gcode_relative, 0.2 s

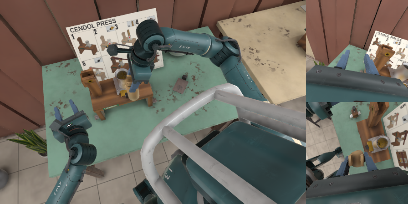R 439 -21 306, 11 32 -94, 94 -34 0, 42. L 518 215 252, 98 -2 -20, -2 -100 0, 44. Base. Camera 110 106 848, 38 -24 -89, -55 -83 0

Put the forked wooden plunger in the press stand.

T1 G91 G1 X18.6 Y-0.5 Z32.0 A-0.1 B0.3 C4.1 S32.1
